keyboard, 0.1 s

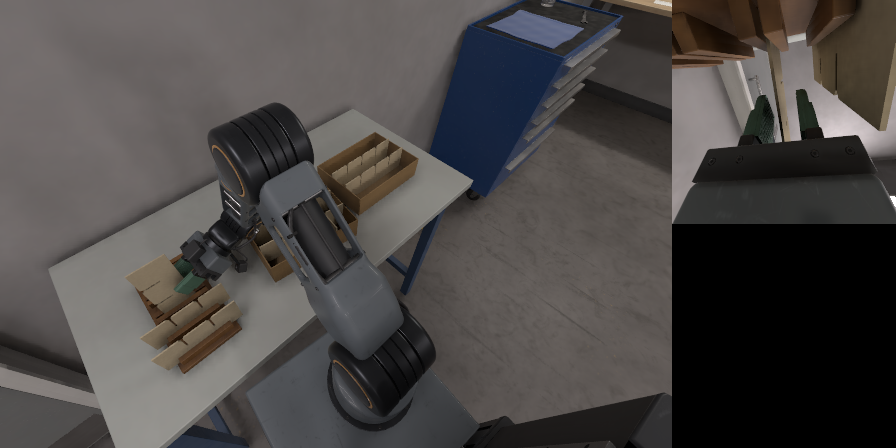R -335 601 308, -69 38 -62, 67 0 -74, 30. Base. Camera 698, 0 79 61, 100 0 0

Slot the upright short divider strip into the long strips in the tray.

> x28
